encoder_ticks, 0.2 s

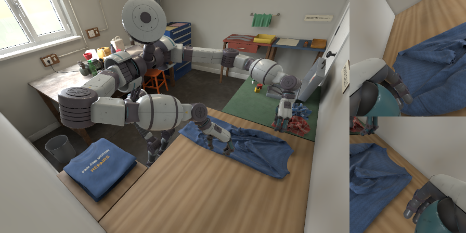R joints 142 53 -123 116 62 -47 61, 735 -193 130, 0 0 -100, 97 26 0, 46, tips 21 24 153, 30 91 154, 6 91 154. L joints 112 33 -86 56 113 -63 -54, 934 190 86, -1 2 -100, -36 93 2, 36, tips 21 -30 153, 29 -87 154, 6 -87 154. Torso joints 396. Base. Camera 928 -726 797, -51 59 -63, 79 60 -8
3665,2654,646,3363,2749,1513,2741,46,21,24,153,30,91,154,6,91,154,3327,2425,1070,2690,3335,1334,1439,36,21,-30,153,29,-87,154,6,-87,154,396,0,0,2048

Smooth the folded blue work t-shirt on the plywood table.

3665,2655,646,3363,2750,1514,2741,47,21,25,153,30,91,154,6,91,154,3318,2387,1080,2603,3340,1297,1364,38,22,-29,153,29,-87,155,6,-87,155,396,0,0,2048
